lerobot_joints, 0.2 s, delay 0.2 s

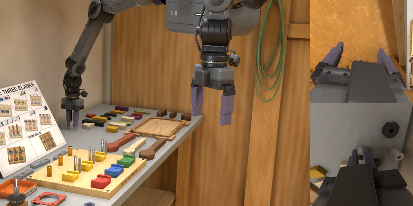R joints 36 76 -114 59 -13 19 57, 165 -710 890, 1 0 -100, 57 -82 0, 21. L joints -35 111 16 133 -63 -1 142, 317 378 1194, 0 0 -100, 0 -100 0, 94. Torso joints 757. Base. Camera 1069 1159 1456, -58 -78 -22, -81 59 4
{"right_j1.pos": 35.9, "right_j2.pos": 75.8, "right_j3.pos": -114.0, "right_j4.pos": 58.8, "right_j5.pos": -12.9, "right_j6.pos": 19.0, "right_j7.pos": 56.7, "right_grip.pos": 22, "left_j1.pos": -35.1, "left_j2.pos": 111.0, "left_j3.pos": 16.0, "left_j4.pos": 132.8, "left_j5.pos": -63.2, "left_j6.pos": -1.0, "left_j7.pos": 141.8, "left_grip.pos": 100, "t1.pos": 757.4, "forward.pos": 0.0, "left.pos": 0.0, "turn_left.pos": 0.0}

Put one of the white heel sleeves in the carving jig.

{"right_j1.pos": 42.3, "right_j2.pos": 85.4, "right_j3.pos": -111.3, "right_j4.pos": 75.8, "right_j5.pos": -21.1, "right_j6.pos": 9.8, "right_j7.pos": 53.1, "right_grip.pos": 0, "left_j1.pos": -35.1, "left_j2.pos": 111.0, "left_j3.pos": 16.0, "left_j4.pos": 132.8, "left_j5.pos": -63.2, "left_j6.pos": -1.0, "left_j7.pos": 141.8, "left_grip.pos": 100, "t1.pos": 757.4, "forward.pos": 0.0, "left.pos": -0.1, "turn_left.pos": 0.0}
